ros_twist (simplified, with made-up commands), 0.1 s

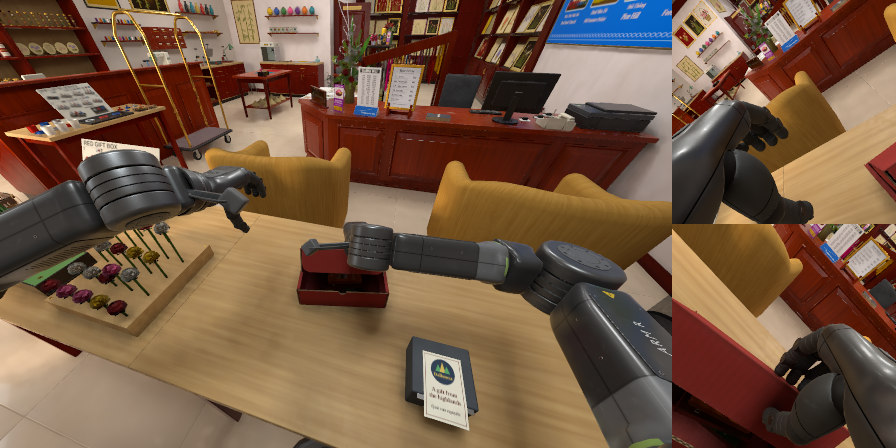R 497 -24 967, 21 0 -98, 98 6 21, 33, tips 15 21 124, 21 70 125, 4 69 125, -12 65 122, -27 66 109. L 467 189 1126, 37 -7 -93, -91 16 -37, 71, tips 16 -4 125, 21 -89 125, 4 -89 125, -12 -90 122, -27 -92 108. Base. Head 2 38. Camera 95 4 1400, 77 2 -64, 3 -100 0

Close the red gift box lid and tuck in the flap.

right_twist: {linear: {x: -0.027, y: 0.001, z: -0.042}, angular: {x: -0.01, y: -0.35, z: -0.03}}
right_gripper: {position: 0.018}
right_thumb: {thumb_x: 0.000, thumb_y: 0.000, thumb_z: 0.000}
right_index: {index_x: 0.000, index_y: 0.000, index_z: 0.000}
right_middle: {middle_x: 0.000, middle_y: 0.000, middle_z: 0.000}
right_ring: {ring_x: 0.000, ring_y: 0.000, ring_z: 0.000}
right_little: {little_x: 0.000, little_y: 0.000, little_z: 0.000}
left_twist: {linear: {x: 0.000, y: 0.000, z: 0.000}, angular: {x: 0.00, y: 0.00, z: 0.00}}
left_gripper: {position: 0.071}
left_thumb: {thumb_x: 0.000, thumb_y: 0.000, thumb_z: 0.000}
left_index: {index_x: 0.000, index_y: 0.000, index_z: 0.000}
left_middle: {middle_x: 0.000, middle_y: 0.000, middle_z: 0.000}
left_ring: {ring_x: 0.000, ring_y: 0.000, ring_z: 0.000}
left_little: {little_x: 0.000, little_y: 0.000, little_z: 0.000}
cmd_vel: {linear: {x: 0.000, y: 0.000}, angular: {z: 0.00}}
head: {pan: 0.00, tilt: 0.00}
